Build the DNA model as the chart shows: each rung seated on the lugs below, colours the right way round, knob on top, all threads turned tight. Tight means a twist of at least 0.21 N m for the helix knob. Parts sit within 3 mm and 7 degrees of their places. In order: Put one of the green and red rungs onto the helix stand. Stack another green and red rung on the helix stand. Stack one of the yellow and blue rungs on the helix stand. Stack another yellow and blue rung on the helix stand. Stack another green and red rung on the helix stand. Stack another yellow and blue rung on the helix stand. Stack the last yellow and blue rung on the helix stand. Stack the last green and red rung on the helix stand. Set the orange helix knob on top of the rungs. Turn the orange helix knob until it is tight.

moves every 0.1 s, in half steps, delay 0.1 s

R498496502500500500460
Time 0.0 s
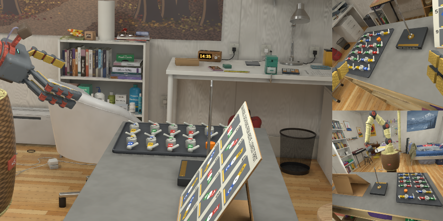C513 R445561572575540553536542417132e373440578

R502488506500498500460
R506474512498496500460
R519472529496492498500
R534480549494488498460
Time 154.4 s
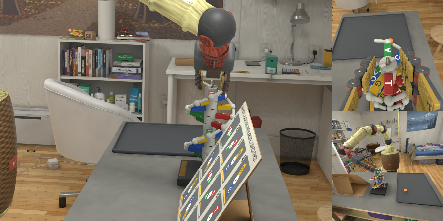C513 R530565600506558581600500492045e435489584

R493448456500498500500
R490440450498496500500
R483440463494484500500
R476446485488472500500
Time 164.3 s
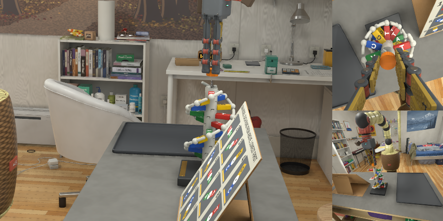C513 R531553602500600500462500407028e427470613

R496508498
R498506498
R498506498
R498506500
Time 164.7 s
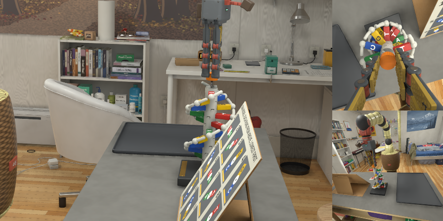C513 R531555602500600500462500407028e427471613

R496506500
R496508498
hold
hold
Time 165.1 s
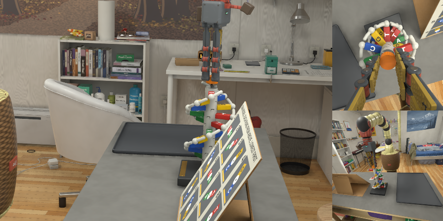C513 R531557602500600500462500407028e427471613

hold
R496500498
R496502498
R498504498
R498502496
hold
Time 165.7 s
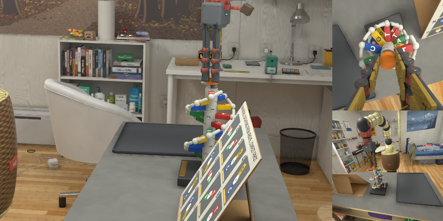C513 R531558602500600500462500407028e427472613

R498504496500504500500
R498504496500526500500
R498504496498552500500
R498504496498578500500
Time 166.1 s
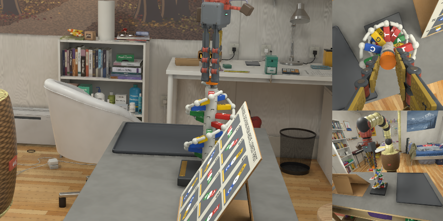C513 R531558602500600500451500413028e428472613

R498504496500598500500
R498504496500610500500
R498504496498612500500
R498504496498612500500
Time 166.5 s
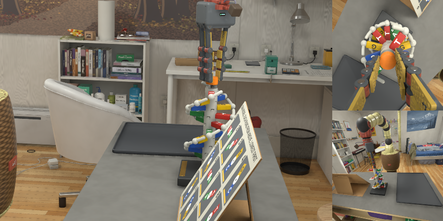C513 R531558602500600500406500466028e428471613

R498504496498612500500
R498504496500612500500
R498504496500612500500
R498504496500612500500
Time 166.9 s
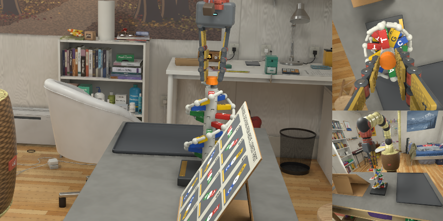C513 R531558602500600500411500545028e428470613

R498504496500610500500
R498504496498610500500
R498504496498612500500
R498504496500612500500
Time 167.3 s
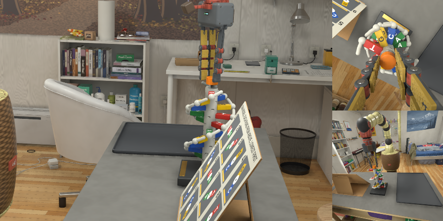C513 R530558602500600500461500592028e428470613

R498504496500612498500
R498504496498612498500
R500504496498612500500
R500504496500612500500
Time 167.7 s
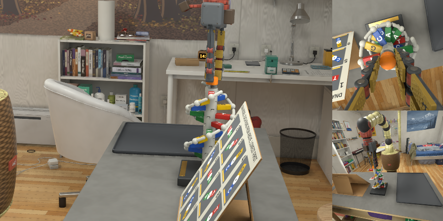C513 R530558602500600500549500587028e428469613

R498504496500612498500
R498504496498612498500
R500504496498612500500
R500504494500612500500
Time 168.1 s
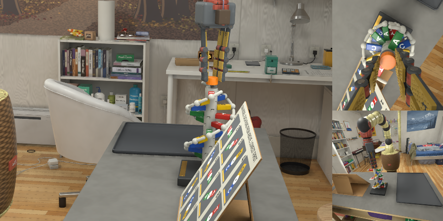C513 R531558602500600500597500524027e428468613

R498504494500612498500
R498504496498610498500
R498504496498610500500
R498504494498612500500
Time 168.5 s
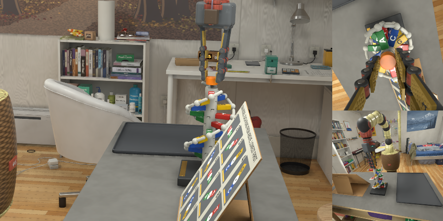C513 R531558602500600500584500446027e428468613

R498504494498610498500
R498504494498592498500
R498504494498568500500
R498504496498538500500
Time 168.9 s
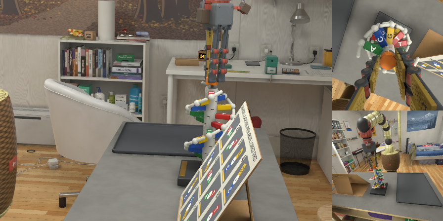C513 R531558602500600500534500406027e428467613

hold
R498504496498504500500
hold
Re500548502
